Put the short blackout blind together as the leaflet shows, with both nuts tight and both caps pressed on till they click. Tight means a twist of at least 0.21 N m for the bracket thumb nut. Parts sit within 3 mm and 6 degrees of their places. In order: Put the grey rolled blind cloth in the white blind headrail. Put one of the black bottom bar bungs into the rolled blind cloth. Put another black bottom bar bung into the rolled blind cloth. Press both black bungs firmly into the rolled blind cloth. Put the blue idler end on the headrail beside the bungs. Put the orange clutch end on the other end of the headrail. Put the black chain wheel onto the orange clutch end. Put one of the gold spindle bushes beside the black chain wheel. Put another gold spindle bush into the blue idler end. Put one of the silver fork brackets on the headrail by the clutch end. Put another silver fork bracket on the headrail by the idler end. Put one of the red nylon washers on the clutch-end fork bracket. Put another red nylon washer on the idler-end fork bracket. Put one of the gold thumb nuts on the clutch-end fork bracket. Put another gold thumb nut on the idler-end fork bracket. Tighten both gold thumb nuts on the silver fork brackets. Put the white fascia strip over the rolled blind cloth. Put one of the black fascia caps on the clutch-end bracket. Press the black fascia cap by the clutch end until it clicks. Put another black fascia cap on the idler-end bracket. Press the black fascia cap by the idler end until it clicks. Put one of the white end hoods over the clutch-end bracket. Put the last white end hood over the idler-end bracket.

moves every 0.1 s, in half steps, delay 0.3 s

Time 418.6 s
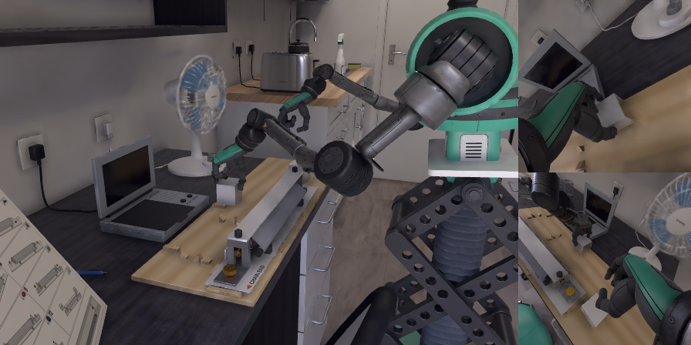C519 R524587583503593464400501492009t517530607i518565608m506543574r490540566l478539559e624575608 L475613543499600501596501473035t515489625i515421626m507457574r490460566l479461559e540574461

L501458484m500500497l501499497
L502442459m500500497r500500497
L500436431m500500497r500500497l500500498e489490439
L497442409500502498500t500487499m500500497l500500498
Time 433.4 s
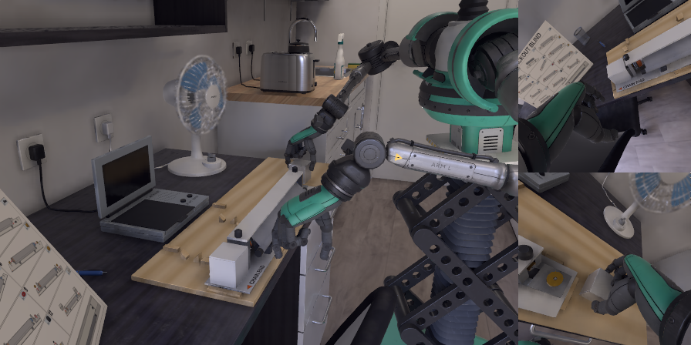C519 R530614585501600498410502543039t515509625i515582625m506543574r490540566l478539559e598533641 L515599421501600500600500490044t515494625i514414626m507456574r490460566l479461559e622559402

Rt500502500i500497500
Rt500506499i500494499m500500498r500500498l501500499
Rt501511499i501490499m500500497r500500497l501500497
Rt501511499i501489498m500500497r500500497
R500498498t500513499i501487498m500500497r500500497l501500497
R500486498m500500497r500500497
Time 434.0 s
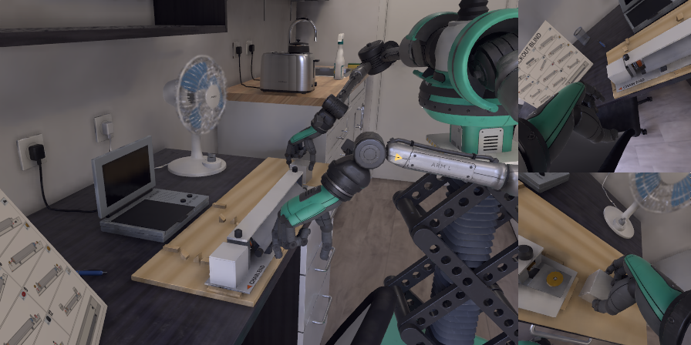C519 R530614585501600498410502543034t515511624i515578625m506543573r490540565l479539559e598533641 L515599421501600500600500490044t515494625i514414626m507456574r490460566l479461559e622559402

R500474498500496500500m500500497r500500497l500500498
R500468498500488500500t501513499m500500497r500500497l500500498
R501470496500478500500
R501478494500468500500m500500497r500501497l500501498
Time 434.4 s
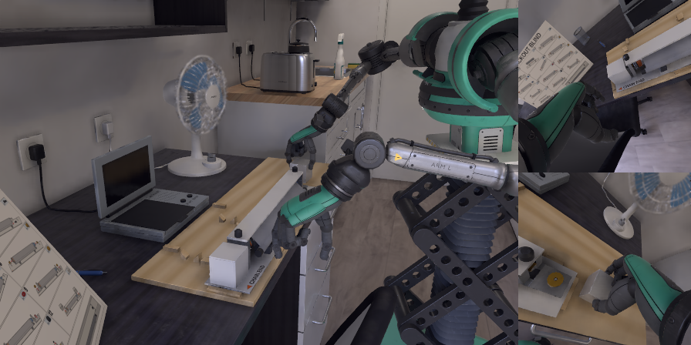C519 R530612585501600498410502543034t515512624i515577625m506543569r490540561l479539555e598533641 L515599421501600500600500490044t515494625i514414626m507456574r490460566l479461559e622559402

R498486492500462502500
R498492492498460502500m500500497l500501498
R499494494498460500500
R501494494498458500500m500501498r499501499l500501499
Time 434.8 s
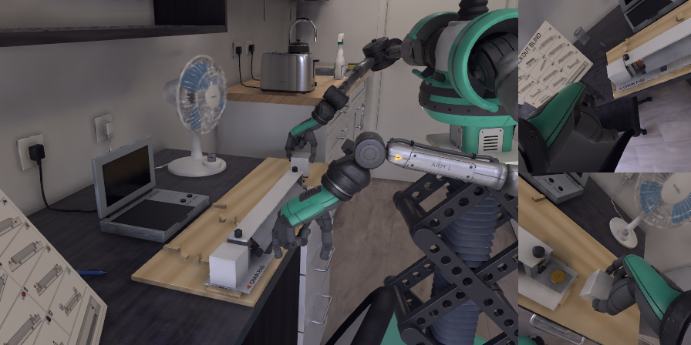C519 R530607584502600499403502526034t515512624i515577625m506543566r490540558l479540553e602531643 L515599421500600500600500490044t515494625i514414626m507456574r490460566l479461559e621559402

R498494492498458500500
R498494492500460500500e513488505
R498496492500460500500m500501499r500502499e507488503
R500496492498460500500e507488503
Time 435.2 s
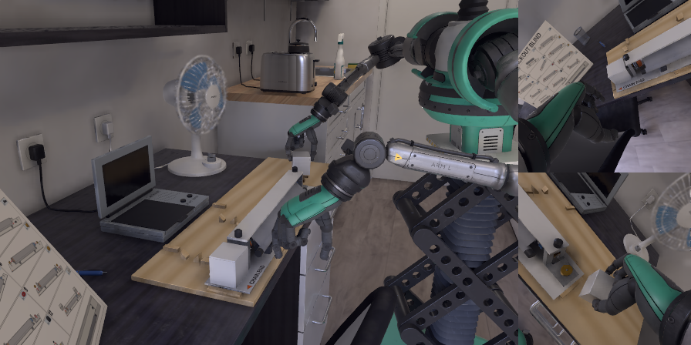C519 R530606582501600499400501497034t515512624i515577625m506544563r490541557l478541551e607529645 L515599421501600500600500490044t515494625i514414626m507456574r490460566l479461559e622559402

R501496494498460500500
R499494494498460502500
R498494492500458502500
R498496492500458500500
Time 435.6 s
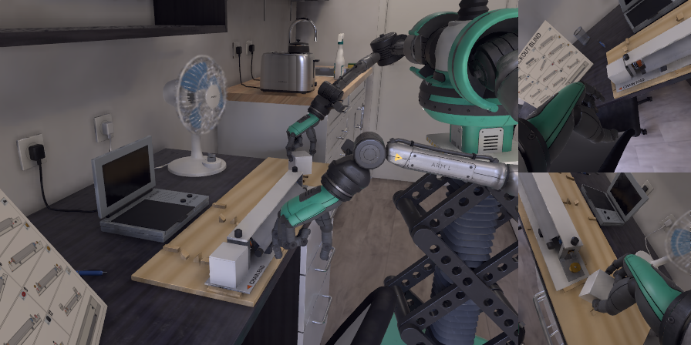C519 R529605581502600499405501468035t515512624i515577625m506545562r490543556l478541551e609527646 L515599421501600500600500490044t515494625i514414626m507456574r490460566l479461559e622559402

R500498490500458500500
R498498490498460500500
R500498492498460500500
R500498492500458500500
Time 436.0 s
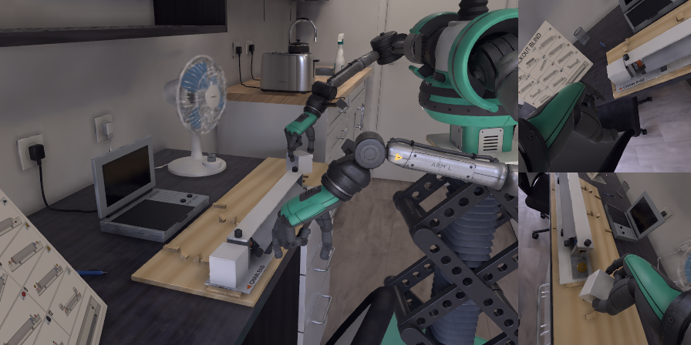C519 R529604579501600499418500442035t515512624i515577625m506545562r490543556l478541551e609526646 L515599421500600500600500490044t515494625i514414626m507456574r490460566l479461559e622559402

R500498492500458500500
R498498490500458500500
R498498490498458502500
R500498492498460500500
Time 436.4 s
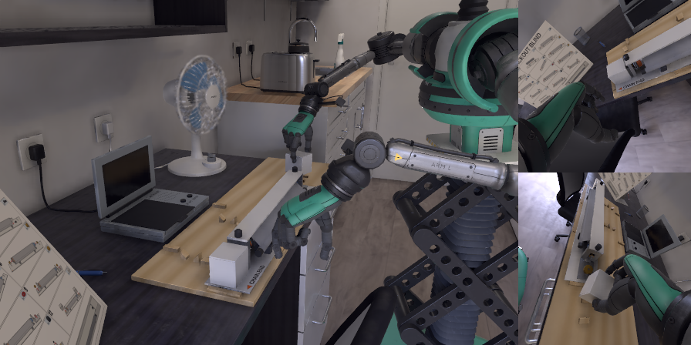C519 R529604577502600499438500421035t515512624i515577625m506545562r490543556l478541551e606525645 L515599421500600500600500490044t515494625i514414626m507456574r490460566l479461559e621559402

R500498492500460500500
R498498490500458500500e467500487
R498500490500458500500
R498500492500460500500
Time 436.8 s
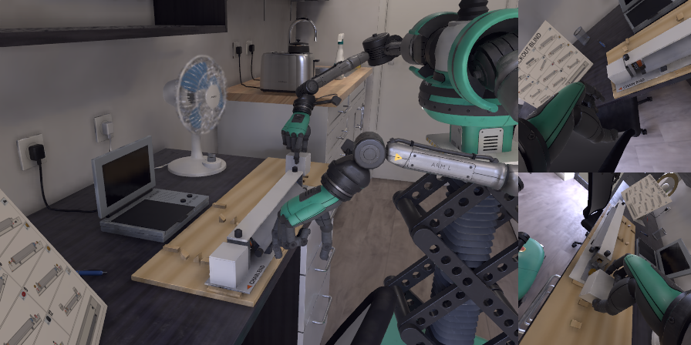C519 R529603575502600498463499407035t515512624i515577625m506545562r490543556l478541551e601527643 L515599421501600500600500490044t515494625i514414626m507456574r490460566l479461559e621559402

R500500492500460500500
R498498492498460502500
R498500492498458502500
R498500490500458500500
